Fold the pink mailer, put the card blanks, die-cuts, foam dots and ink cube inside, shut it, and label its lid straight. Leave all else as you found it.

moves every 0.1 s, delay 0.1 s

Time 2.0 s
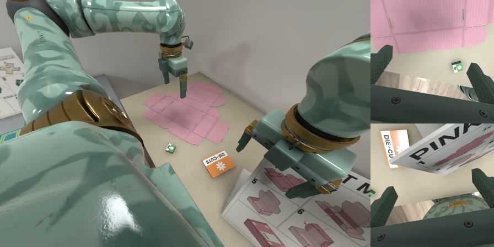C549 R543570276500600499558500419110e591509223 L489573358500600500559500419110e419515339 E555549

hold
R500497499 L500497499e500492498
R499492499e497489497 L499492499e501476494
R499485499e494479496 L499485499e502464492
R499479499e492473494 L499479499e503458491
R499474499501500499500e492471493 L499474499500500499500e504457490
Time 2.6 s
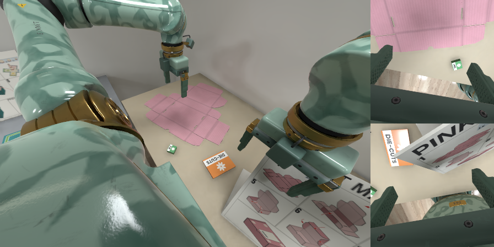C549 R544569277500600499558500419110e591506223 L491572359500600500559500419110e422507338 E555549

R499475499e493473494 L499474499e503462491
R500478499500500500500e494477495 L500477499e502468495
R500478500e494477495 L500478500e503469496
R500478500e494476496 L500478500e503470496
R500478500e494476496 L500478499e503472497
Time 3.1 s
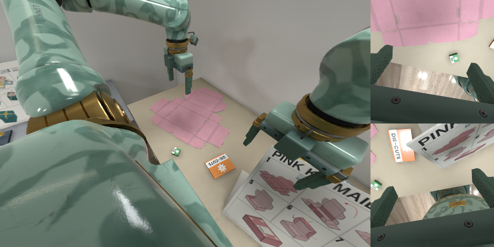C549 R548568280500600500558500419110e592506223 L494571362500600500558500419110e427502337 E555549

R500479500e494477496 L500479499e503473497
R500480500e495478496 L500480500e503474497
R500481500e495479497 L500481500e503475498
R500479500e495478497 L500479500e503473497
R500479499e495478497 L500479500e503473497
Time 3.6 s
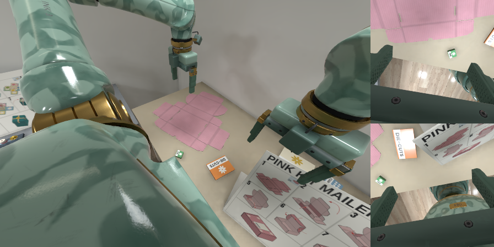C549 R551568282500600500558500419110e592505223 L498571364500600500558500419110e432498338 E555549

R500480499e496479497 L500480500e504474498
R500483500e496480498 L500483500e504475499
R500489500500500501500e497484499 L500488500e504480500
R500495500 L500495500500500500500e504489500
hold
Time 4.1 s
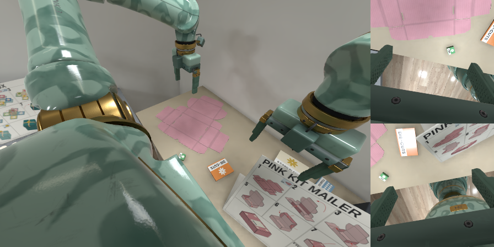C549 R554571284500600500558500419110e592505224 L500573366500600500558500419110e437495339 E555549

R501500500
hold
hold
L500499499 E498500
E483501
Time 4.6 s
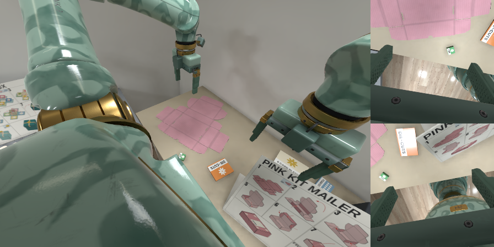C549 R554571284500600500559500419110e592504224 L500573366500600500559500419110e437494339 E555549

E455502
E420504
E389505
E369506
E364506
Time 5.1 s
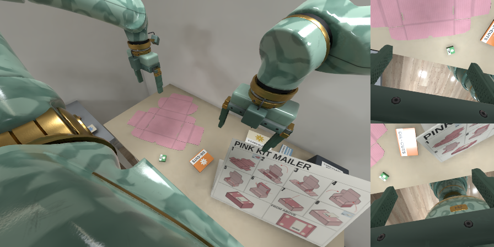C550 R533570300500600500583500443110e589504256 L455573358500600500582500443110e404494311 E535550

E373506
E397505
E432503
hold
hold
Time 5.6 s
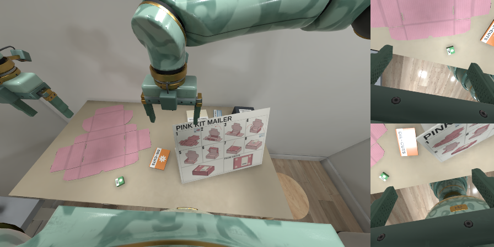C551 R490570307500600500600500497110e562503300 L393573314500600500600500497110e376494247 E502552

hold
hold
hold
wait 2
B501503502
B503510506
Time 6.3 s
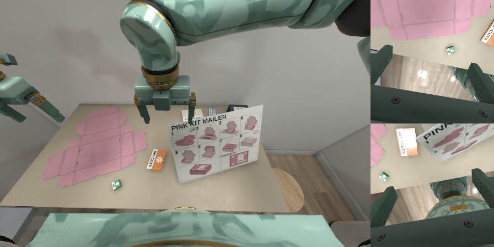C551 R488570306500600500600500500110e560503302 L391573311500600500600500500110e376494243 E500552

B505518512
B507526518
B509535523
B511542527
B513548531
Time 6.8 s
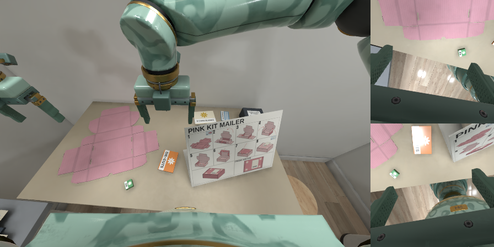C551 R488570306500600500600500500110e562503301 L390572311500600500600500500110e378494244 E500552

B514553534
B514556536
B514557537
B515558537
B515558537
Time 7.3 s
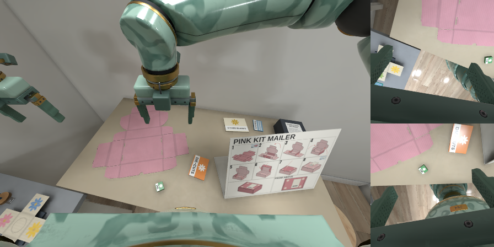C551 R488570306500600499600500500110e564503300 L391573311500600500600500500110e379494244 E500552

B514555536
B513551533
B512546529
B510539525
B509531521
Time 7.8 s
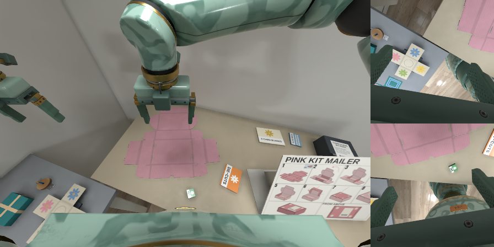C551 R488570306500600499600500500110e563503301 L391573311500600500600500500110e378494244 E500552

B507523515
B504514509
hold
hold
hold
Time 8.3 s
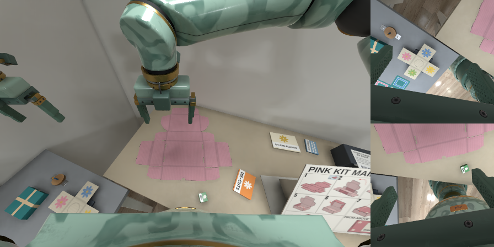C551 R488570306500600500600500500110e560503302 L391573311500600500600500500110e376494243 E500552

hold
hold
hold
hold
hold
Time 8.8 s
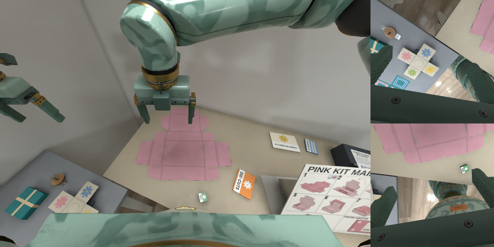C551 R488570306500600500600500500110e560503302 L391573311500600500600500500110e376494243 E500552

hold
R499501498499502501500
R498502495497505502500e502502501
R497503491495507503500e503500500
R496504488492510504500e505500500
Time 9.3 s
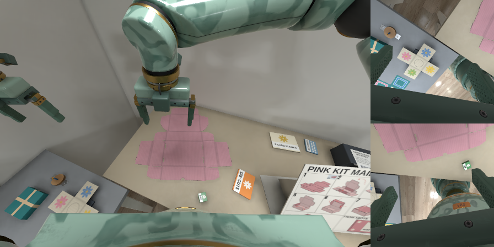C551 R488571305498600497600502495110e560504302 L391573311500600500600500500110e376494243 E500552

R494505486489514506500e507504502
R493505483487518507500e508507503
R491504480485522507500e509505502
R489503478482526507500e510506502
R487500478478529506500e511506502
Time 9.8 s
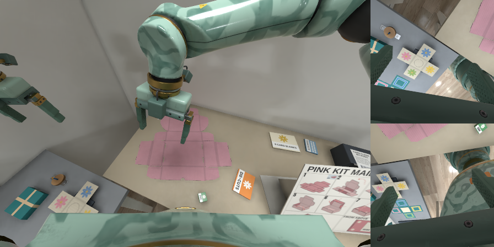C551 R483573296483596477592508463110e563506303 L391573311500600500600500500110e376494243 E500552

R485497478474533506500e512507502
R483494481471537505500e514509502
R481491484468540503500e515512503
R480488489464543501500e514510502
R480486497460546499500e516510501
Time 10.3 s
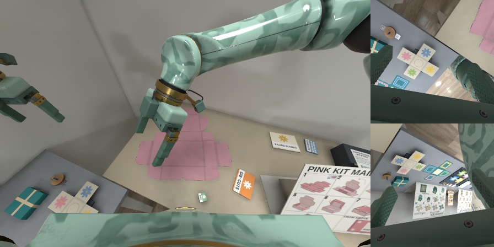C551 R474571286452575454549479415110e570510304 L391573311500600500600500500110e376494243 E500552

R481487505457548497500e517512501
R483488515454549496500e517513501
R487491524450550494500
R493498532448551493500
R500506539446552492500
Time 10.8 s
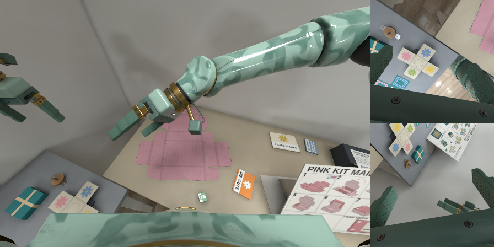C551 R466565293418544464474415454110e578515305 L391573311500600500600500500110e376494243 E500552

R508516543445552492500
R516525543445552492500
R525534541445552492500
R534542536447551492500
R542548528449551491500e516511496
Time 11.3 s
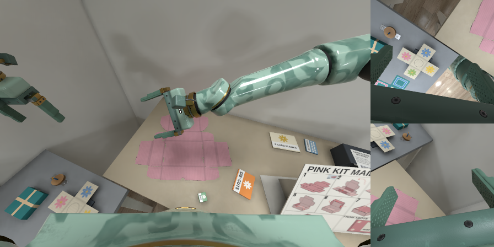C551 R475580317413547512481445581110e589523303 L391573311500600500600500500110e376494243 E500552

R548552518452550491500e512508496
R551552509456548490500e512507496
R554550499460546489500e513509495
R555547490464544488500e512508495
R554543482467542487500
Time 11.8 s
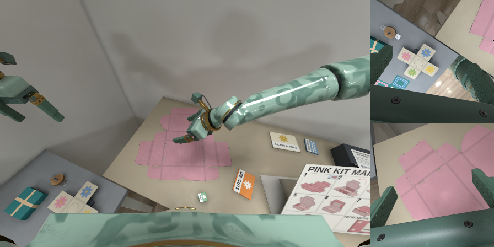C551 R502607320445579527558513580110e597529301 L391573311500600500600500500110e376494243 E500552

R551538476471538487500
R547530474475534487500e509505496
R542525473479530487500e507506497
R537519473482525488500e505506497
R532514475485521489500e506503497
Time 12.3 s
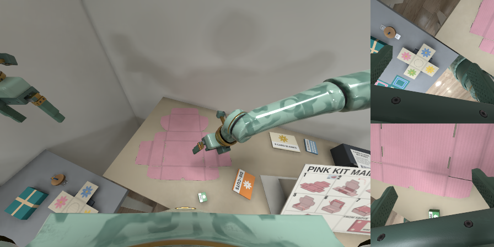C551 R524621308475596514594520528110e600531299 L391573311500600500600500500110e376494243 E500552

R526510478488517490500e504503498
R519507483491513492500
R513504488494509494500
R507502493496505497500
R503501497
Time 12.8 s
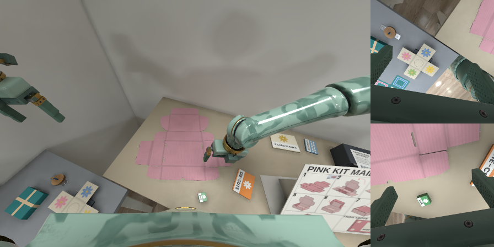C551 R535625299491600501600509501110e602533298 L391573311500600500600500500110e376494243 E500552

R501500499
hold
hold
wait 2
L499501499500499500500
L496504496500497499500
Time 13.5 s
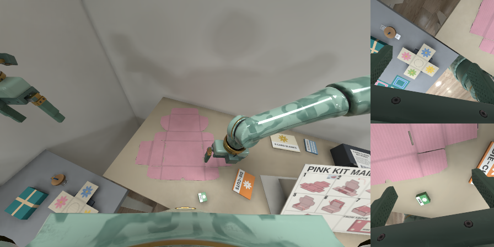C551 R536626299491600500600509500110e603532298 L390573311500600500600500501110e376494243 E500552

L493508492500494498500e492511491
L490514489500492497500e488517487
L490521486500489496500e485523485
L492527484499487495500e483529485
R500500499 L498533483498487494500e483535486
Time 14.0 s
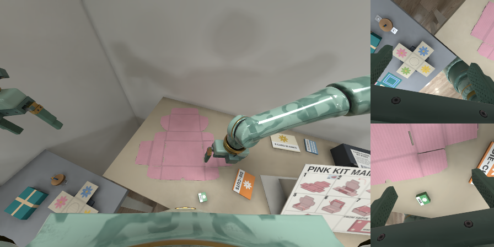C551 R536625299491600500600509500110e603532297 L386580305506600501599494515110e371500238 E500552

L506540484498488492500e483542488
L516545487497489491500e484548492
L528546490496491491500e488551502
L541546494496493491500e492555510
L552543498496496492500e496554518
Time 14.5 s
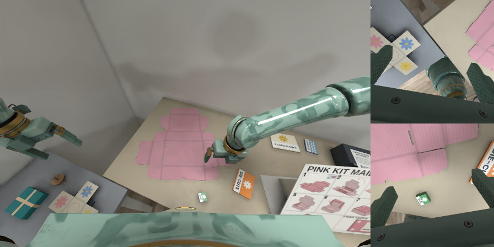C551 R536626298491600500600509500110e603532298 L395603298521598498592481535110e363524234 E500552

L561538501497500493500e501552527
L566532502497504495500e506546534
L569524504499507497500e512539543
L567518502500509499500e516529547
L562513499501510502500e520520549
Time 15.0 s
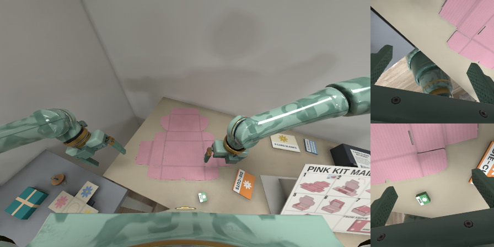C551 R536626298491600500600509500110e603532298 L429621300530595491591474532110e364550249 E500552

L554508498503511504500e522510549
L545505497504511505500e523502546
L536503497505510506500e524496542
L527502498506509507500e523491537
L519501498506508507500e521489531
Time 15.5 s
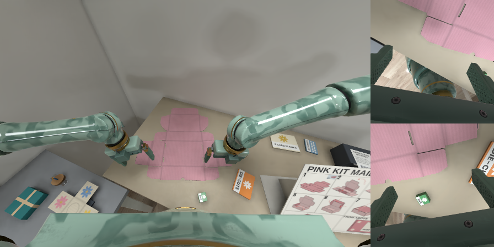C551 R536626298491600500600509500110e602532298 L454625299519598492598482512110e376555275 E500552

L513501498506507506500e520488526
L508500499505506505500e515489519
L505500500503504504500e512492514
L502500500502502502500e506495507
L501500500501501501500
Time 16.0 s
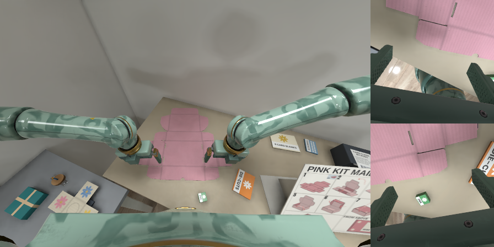C551 R536626298491600500600509500110e603532298 L459626299509600499600491500110e386549288 E500552

hold
hold
R500519500500500500479e500523500 L500519499500500500479
R500538500500500499470e501541500 L499537499500499500470
R501538500 L499537499
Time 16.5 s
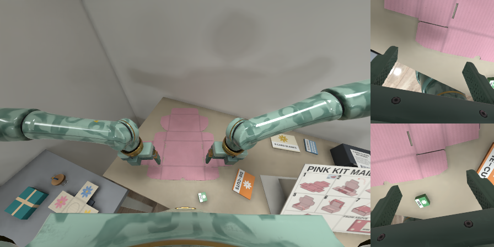C551 R536631299491600500600509500082e603536298 L460631299508600500600492500082e387550289 E500552

R501526500 L500525500
R500512499 L500512499
R500504499 L500504499
hold
hold
R497523498 L501522503
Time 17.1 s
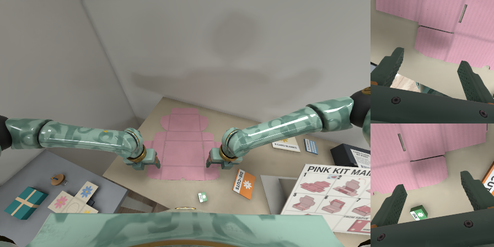C551 R536640298492600500600508500080e602546298 L459640298508600500600492500080e388557288 E500552

R494543497 L502543506
R495543498 L502543504
R497530500 L502530502
R499520499 L501520500
R500513499 L500514500
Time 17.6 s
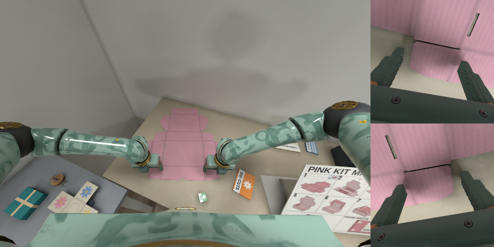C551 R534656297492600499600508500080e597558297 L460656300508600500600492500080e393567288 E500552

R500509499
L500509500
L500508499
hold
R499508499500501503500
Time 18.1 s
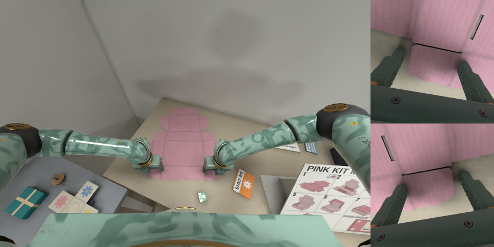C551 R534658298494600500600506500080e595560299 L460658301506600500600494500079e395568289 E500552

R495505498500501501500 L505505498499501498500
R490503497500501500500 L510503496499501500500
R487502497 L513502496
R489501498500501502500 L514501496500500498500
R493499499500501499500 L510499498500500501500
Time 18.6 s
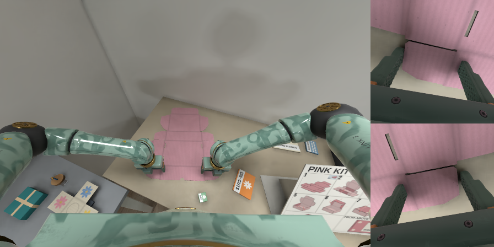C551 R531658297497600501600503499081e592560300 L463658300503600500600497500081e398569290 E500552

R493497499500500497500 L509497498499500502500
R492492499500500496500 L509492499500500503500
R491486499500500497500e487488508 L510486499500501502500
R489481499500500502500 L512481499500501497500
R486480500500500507500 L514480498500500492507
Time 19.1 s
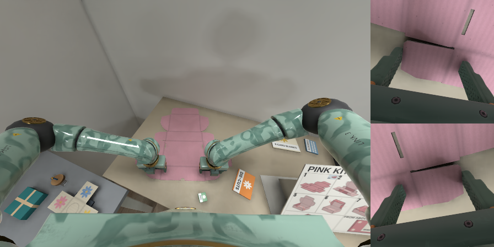C551 R530655297505600500600495499083e586558303 L464655299495600500600505499083e402567294 E500552

R485481500500500510507 L516481498500500490500
R486484499500500511500 L514484498499500490500
R499492499500500509500 L501493498499500491500
R513502499500500506500 L488502499500499493500
R520513499500500503500 L480513500500499497500
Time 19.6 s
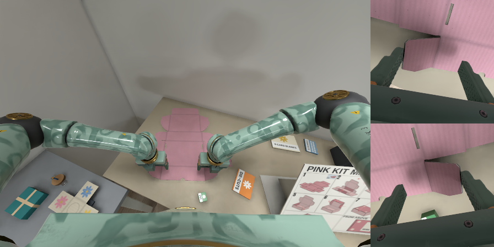C551 R528647297493600501600507499080e595554300 L466647299507600500600493499080e394564290 E500552

R518520500 L482520500
R508522500 L493522500
R496519500500500501496 L504519500500500499496e508509502
R490510500500500502500 L510511499500500498500
R489500500500500504486 L511499500501500496486
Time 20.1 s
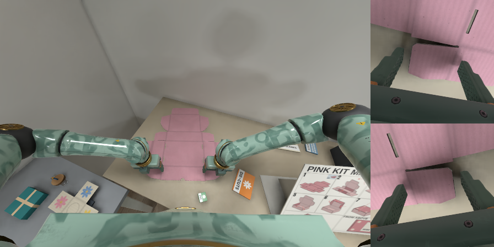C551 R532657297491600500600509499076e596560297 L462657299510600500600490499076e394568288 E500552

R491486500500500508500 L509486499500500492500
R485475500500500514482 L515475499500500486482
R482475500501500516500 L518475499500500483500
R479481501501499516490 L520481500500500484490
R481484500500499515500e511498493 L519484500500500486500
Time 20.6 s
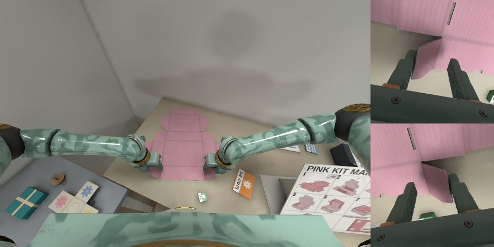C551 R527648297474597501597526499038e604557294 L467648299527596500596473499038e388564284 E500552

R481488500500500514496 L519488499500500487496
R481494500500500512500 L520494499500500488500
R479500500500500510500 L521499500500500490500
R477506500 L522505500500500494500
R477510499500500502500 L522510500
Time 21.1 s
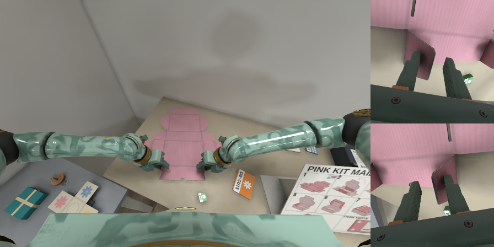C551 R517644297455589500589545499034e605559292 L477644299545589500589455499034e387567283 E500552

R481514500 L519515500
R485517500 L516517500
R490517500 L511517499
R495512500 L505512499
R504496500500500497500 L496496499500500502500
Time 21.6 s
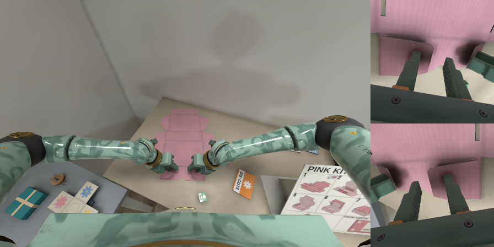C551 R508652297454589500589546499034e597567294 L486652299547588499588453499034e395574286 E500552

R512481499500500494500 L487481500500500506503
R522477499500500488500e504472509 L478477500500500512503
R529483499500500483510e499471511 L471483500500500517507
R530494499500500481500e492478511 L470495500500500519500
R526503499499500482500e488486511 L473504500500500518500
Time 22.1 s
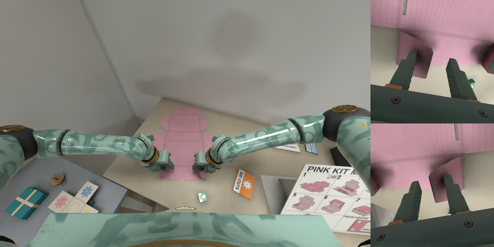C551 R516646297468595501595532499036e597559297 L478646299533595500595467499044e393567288 E500552

R516504499499500488500e491494507 L484505499500500512500
R507502500e496497503 L494501500
Re498498501
hold
hold
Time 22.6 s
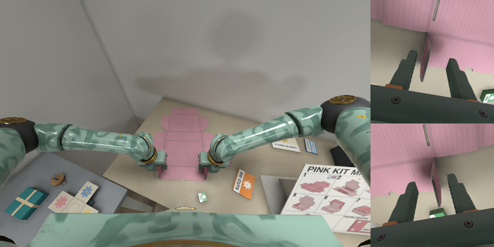C551 R523647297485599500599515499044e594555300 L471647299516599500599484499044e395565291 E500552

hold
R510501523500501497517 L489502524500500503516
R522502546500501494532 L477503547500501506532
R535503551500501494500 L465503553500501506500
R545503543500501496504 L456504546500500504503
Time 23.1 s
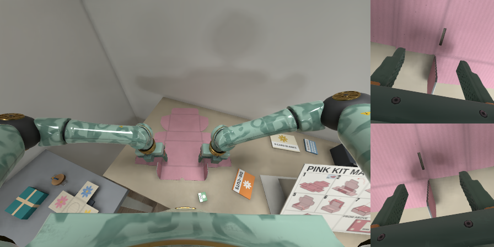C552 R532648312491600500600509498076e596552300 L462648314510600499600490498076e395562292 E500552

R550506529 L452507532
R548512517501500500500 L453512520
R534518508 L466518511e489503490
R517520504 L483520505501500499500e498506496
R505518501500500500500 L495518501
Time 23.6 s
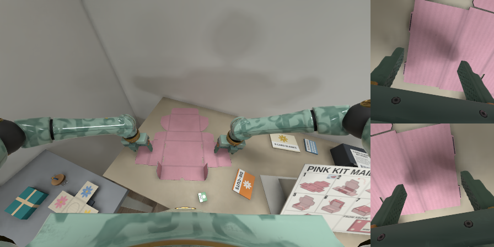C551 R552655321492600500600508498080e605554294 L442655325509600500600491498079e389562287 E500552

R500513500 L499513499
R500507499 L501507499
hold
L500504499
hold
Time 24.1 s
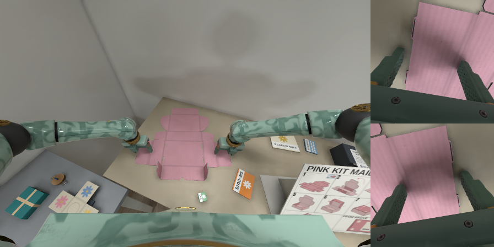C551 R552658322492600500600508498080e604556294 L442658326508600500600492498079e390563288 E500552

L501504499
R496502499500500499500 L504503498500500501500
R492503498500500497500 L508503498500500502500
R489502498 L511502498499500501500
R488501499 L513501498
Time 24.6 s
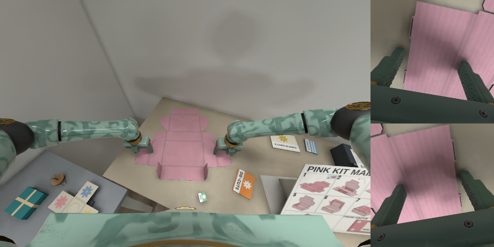C551 R550659321497600500600503498081e601556296 L444659325504600500600496498080e393564289 E500552

R490499499500500499500 L509499498500500501500
R493496499500500496500e489495508 L507496498500500503500
R492491499500500496500e489491509 L507491499500500504500
R491485499500500498500 L509485499500500502500
R489481499500500502500 L511482499500500498500
